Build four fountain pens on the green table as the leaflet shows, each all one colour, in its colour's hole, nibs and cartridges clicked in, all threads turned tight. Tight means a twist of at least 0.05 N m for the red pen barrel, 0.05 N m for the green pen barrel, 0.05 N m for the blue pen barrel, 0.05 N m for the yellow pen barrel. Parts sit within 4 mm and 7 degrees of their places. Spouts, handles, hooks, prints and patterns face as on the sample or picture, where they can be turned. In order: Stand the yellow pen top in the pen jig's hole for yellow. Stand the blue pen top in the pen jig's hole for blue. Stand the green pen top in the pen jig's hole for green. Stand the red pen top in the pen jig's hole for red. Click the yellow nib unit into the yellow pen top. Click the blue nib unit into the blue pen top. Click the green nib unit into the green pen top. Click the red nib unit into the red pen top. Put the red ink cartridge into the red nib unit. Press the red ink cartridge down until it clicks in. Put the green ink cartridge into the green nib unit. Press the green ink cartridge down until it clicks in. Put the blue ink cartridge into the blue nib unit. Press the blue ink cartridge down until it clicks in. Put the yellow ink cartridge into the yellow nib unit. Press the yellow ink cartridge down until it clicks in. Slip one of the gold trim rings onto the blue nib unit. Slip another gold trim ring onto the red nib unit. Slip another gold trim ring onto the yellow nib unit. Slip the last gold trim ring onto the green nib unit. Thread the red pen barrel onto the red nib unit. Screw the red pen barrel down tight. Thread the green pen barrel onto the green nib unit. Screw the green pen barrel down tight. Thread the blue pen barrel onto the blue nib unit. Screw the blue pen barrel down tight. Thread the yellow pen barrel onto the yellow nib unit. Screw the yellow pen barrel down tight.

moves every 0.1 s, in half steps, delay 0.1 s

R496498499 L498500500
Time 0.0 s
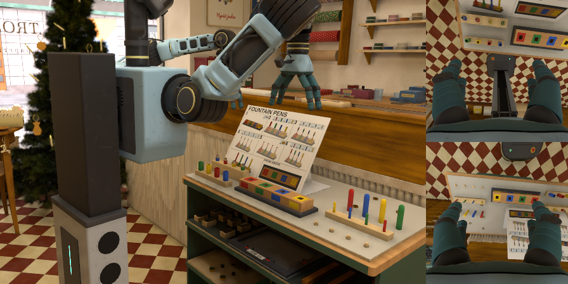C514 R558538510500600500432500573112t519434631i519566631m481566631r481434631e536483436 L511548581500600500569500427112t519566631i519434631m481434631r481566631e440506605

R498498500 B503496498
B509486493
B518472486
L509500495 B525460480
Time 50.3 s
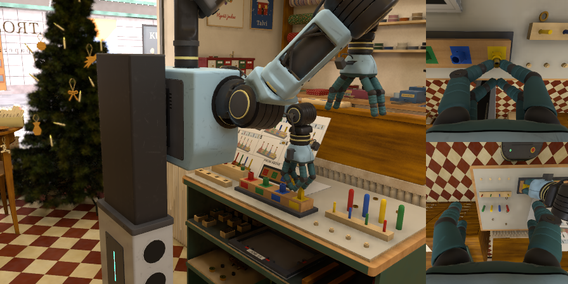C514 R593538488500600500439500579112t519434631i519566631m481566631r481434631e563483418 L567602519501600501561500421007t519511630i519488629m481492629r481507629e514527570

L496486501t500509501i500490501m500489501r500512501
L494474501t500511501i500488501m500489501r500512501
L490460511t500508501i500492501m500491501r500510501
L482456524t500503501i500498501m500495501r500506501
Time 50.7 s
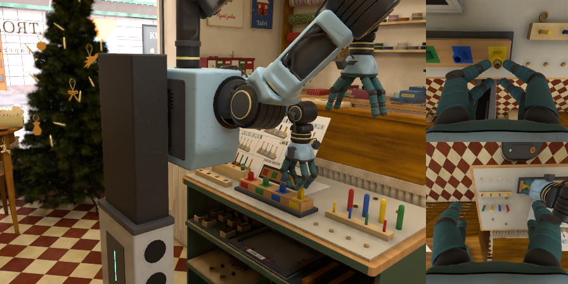C514 R593538488500600500439500579112t519434631i519566631m481566631r481434631e563483418 L567599519500600500561500421025t518521631i519479630m481483630r481517630e513526571

L466466550m500497501
L451482573t500499500
L434494601e432478587
L421498620
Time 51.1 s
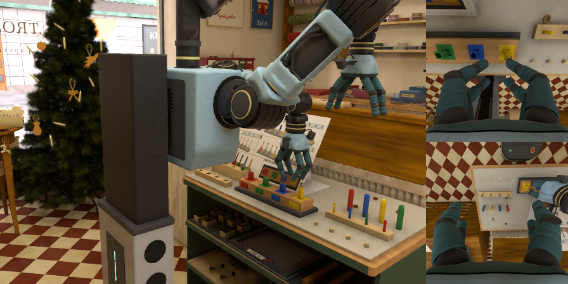C514 R593538488500600500439500579112t519434631i519566631m481566631r481434631e563483418 L561594528500600500561500421027t518522631i519479631m481479631r481521631e506522582

L414500631m500499500
L411500634
L411500634
L413500635
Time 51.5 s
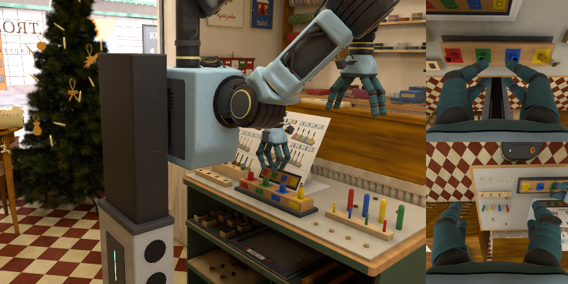C514 R593538488500600500439500579112t519434631i519566631m481566631r481434631e563483418 L548594549501600499561499421026t518521631i519479631m481479631r481521631e487520598

L413500635
L411502634e368506545
L411500634e366504532
L411500634
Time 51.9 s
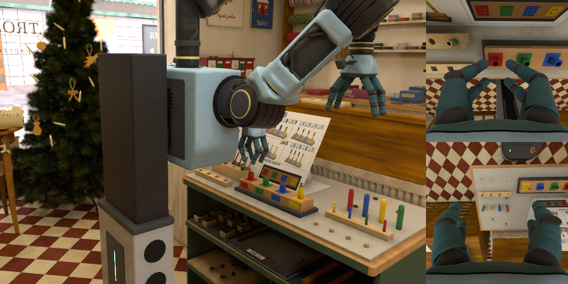C514 R593538488500600500439500579112t519434631i519566631m481566631r481434631e563483418 L535594569501600499561499421026t518521631i519479631m481478631r481521631e470521606

L411500634
L411502634
L413500635
L413500633
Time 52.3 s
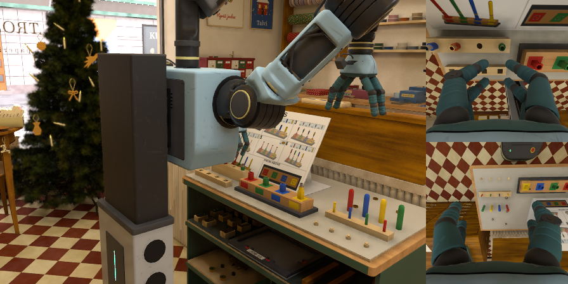C514 R593537488500600500439500579112t519434631i519566631m481566631r481434631e563483418 L521594591501600499561499421026t518521631i519479631m481478631r481521631e448523608

L421500624
L429504607
L448514579
L464528553
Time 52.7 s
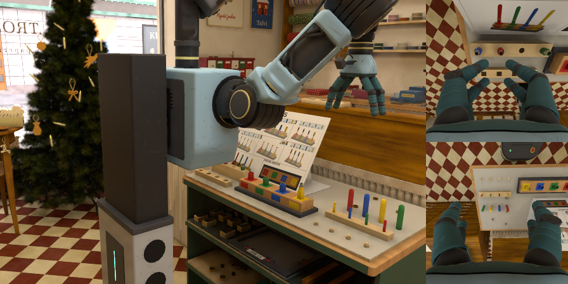C514 R593537489500600500439500579112t519434631i519566631m481566631r481434631e563483418 L507595614501600499561499421026t518521631i519479631m481478631r481521631e430528605

L480544527
L490554513
L496550501e510504503
L498538500e510496501
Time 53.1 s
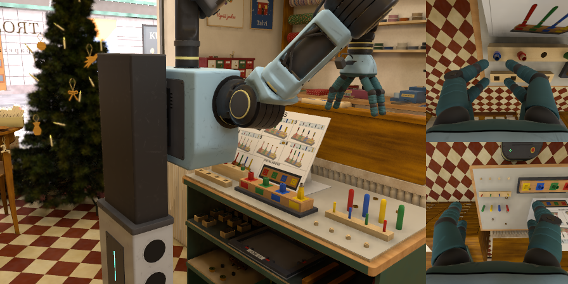C514 R593537489500600500439500579112t519434631i519566631m481566631r481434631e563483418 L503602619500600499561500421026t518521631i519479631m481478631r481521631e430530605

L500522498e508498503
L500514498e506502503
Le504502501
L498504498
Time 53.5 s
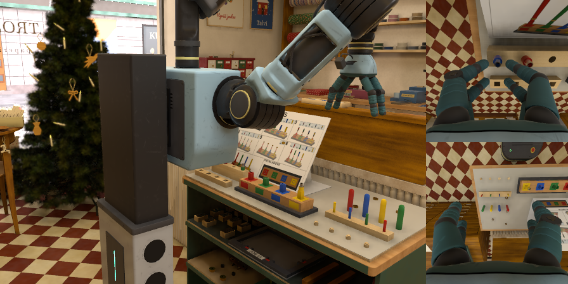C514 R593537489500600500439500579112t519434631i519566631m481566631r481434631e563483418 L503606619500600500561500421026t518521631i519479631m481478631r481521631e431530606

hold
hold
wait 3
L501498496
hold
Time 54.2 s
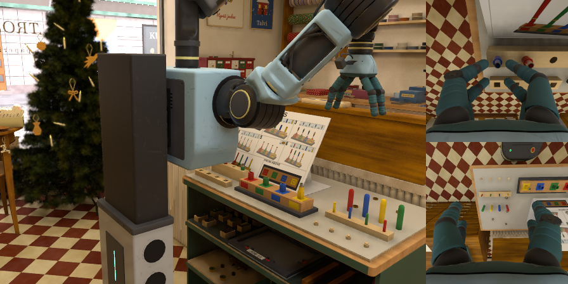C514 R593537489500600500439500579112t519434631i519566631m481566631r481434631e563483418 L503607619500600500561500421026t518521631i519479631m481478631r481521631e431530606

hold
hold
hold
L498498498t500489500i500511500m500511500r500490500
Lt500497499i500504499m500505499r500496499
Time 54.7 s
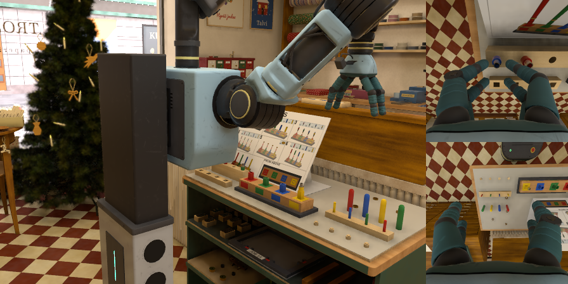C514 R593538489500600500439500579112t519434631i519566631m481566631r481434631e563483418 L504607619500600500561500421026t518521631i519479631m481479631r481521631e431530606

Lt500497500i500504500m500504500r500496500
L498500498t500495500i500505500m500505500r500495500
Lt500496500i500504500m500504500r500496500
Lt500495500i500504500m500505500r500496500
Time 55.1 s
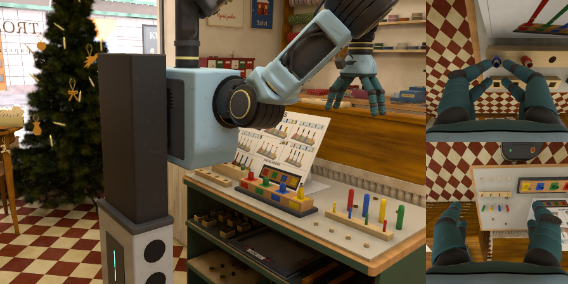C514 R593538489500600500439500579112t519434631i519566631m481566631r481434631e563483418 L504607619500600500561500421015t518516631i519485631m481485631r481515631e431530606

Lt500498499i500504499m500504499r500496499
Lt500495498i500508497m500507497r500493497
hold
L498496498i500508497m500506498r500494498
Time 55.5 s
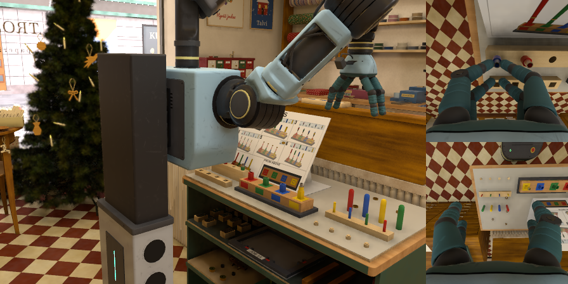C514 R593538489500600500439500579112t519434631i519566631m481566631r481434631e563483418 L503607619500600500561500421007t518512630i519488631m481492629r481508629e431530606

L498486498m500503499
L498470498
L498440498t500495498
L501414496
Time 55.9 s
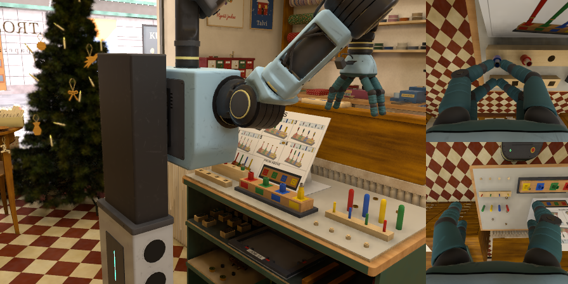C514 R593538489500600500439500579112t519434631i519566631m481566631r481434631e563483418 L503604619500600500561500421006t518512630i519489630m481493629r481507629e430529605

L503398490
L509398481
L522418459
L538444433
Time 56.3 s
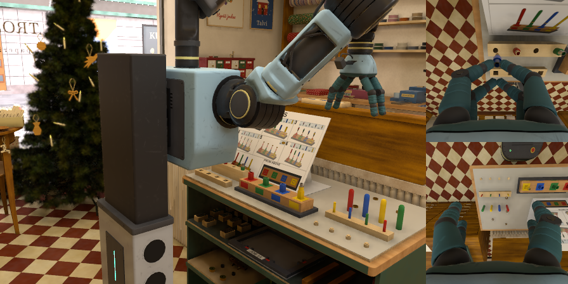C514 R593537489500600500439500579112t519434631i519566631m481566631r481434631e563483418 L504588617501600500561500421006t518511630i519489631m481493629r481507629e429527605

L559470404e559466513
L572488381
L579496366
L582498361
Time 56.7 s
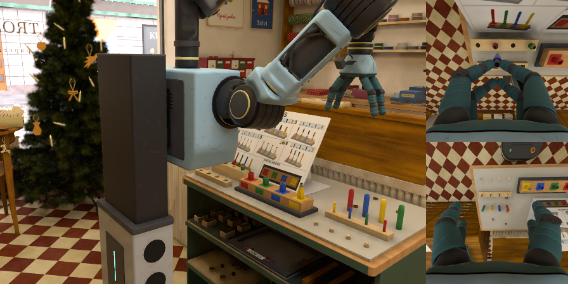C514 R593538489500600500439500579112t519434631i519566631m481566631r481434631e563484418 L514583602500600500561501421006t518511630i519489631m481493629r481507629e440521607

L582500359
L582500359
L582500359e636470480
L584500359e638472468
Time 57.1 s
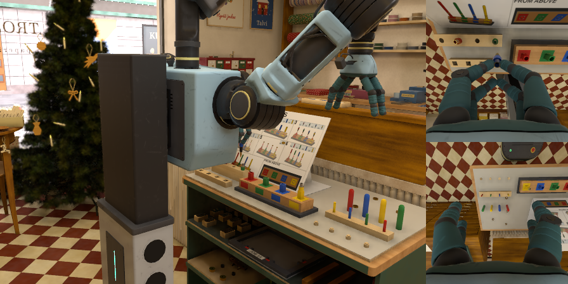C514 R593538489500600500439500579112t519434631i519566631m481566631r481434631e563483418 L528583578499600501561501421006t518511630i519489631m481493629r481507629e461516606

L584500359e640476454
L584500359
L582500361
L577500366
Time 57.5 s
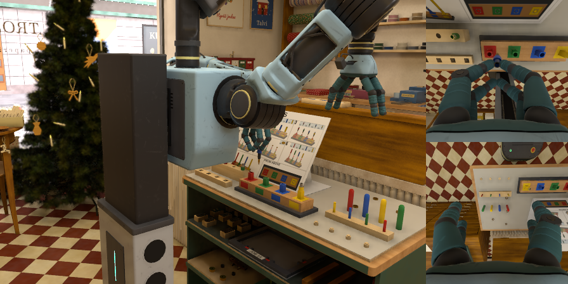C514 R593538488500600500439500579112t519434631i519566631m481566631r481434631e563483418 L542583555499600501561501421006t518511630i519489631m481493629r481507629e485513597

L566502383
L552504407
L533510440
L517514468
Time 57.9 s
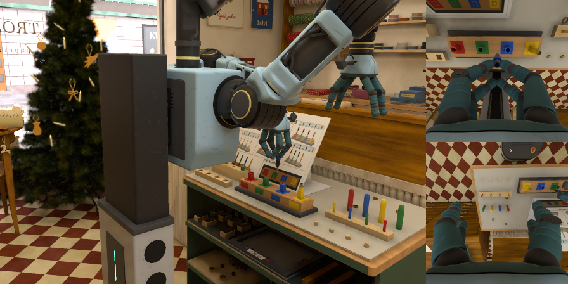C514 R593538488500600500439500579112t519434631i519566631m481566631r481434631e563483418 L553583538499600501561501421006t518511630i519489631m481493629r481507629e498513588

L506514489
L501512496t500498500i500505498m500501500r500501500
Li500504499m500499501
L498504498500500498500m500499500
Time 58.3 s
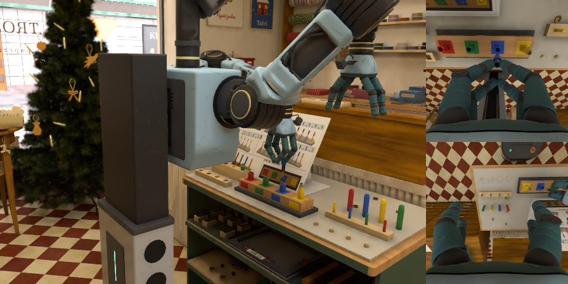C514 R593538488500600500439500579112t519434631i519566631m481566631r481434631e563483418 L555585534500600500561500421007t518512631i519489631m481493629r481507629e501515585

hold
L498500500
hold
hold
